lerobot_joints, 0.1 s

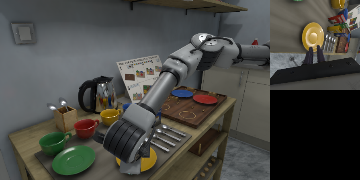R joints -58 98 -121 64 -87 106 63, 413 546 96, 56 -41 -72, 58 -43 69, 13. Torso joints 677. Base. Camera 30 752 461, 83 -44 -34, -47 -88 -1
{"j1.pos": -58.2, "j2.pos": 98.2, "j3.pos": -121.3, "j4.pos": 64.3, "j5.pos": -87.3, "j6.pos": 105.5, "j7.pos": 63.1, "grip.pos": 12, "t1.pos": 676.9, "forward.pos": 0.0, "left.pos": 0.0, "turn_left.pos": 0.0}

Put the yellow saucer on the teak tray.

{"j1.pos": -60.6, "j2.pos": 96.6, "j3.pos": -121.7, "j4.pos": 61.4, "j5.pos": -88.5, "j6.pos": 104.6, "j7.pos": 61.9, "grip.pos": 12, "t1.pos": 677.0, "forward.pos": 0.0, "left.pos": 0.0, "turn_left.pos": 0.0}
